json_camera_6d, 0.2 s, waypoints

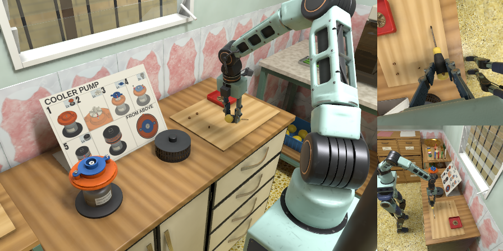R 173 -39 1203, 12 71 69, 75 39 -53, 33. Base. Camera 1637, 3 -81 -59
{"arm": {"position": [0.173, -0.039, 1.203], "rotation": [0.648, -0.582, 0.491, 0.753, 0.392, -0.529], "gripper": 0.033}, "base": [0.000, 0.000, 0.000]}

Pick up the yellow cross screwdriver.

{"arm": {"position": [0.174, -0.064, 1.185], "rotation": [0.633, -0.408, 0.658, 0.773, 0.382, -0.507], "gripper": 0.000}, "base": [0.000, -0.001, 0.000]}
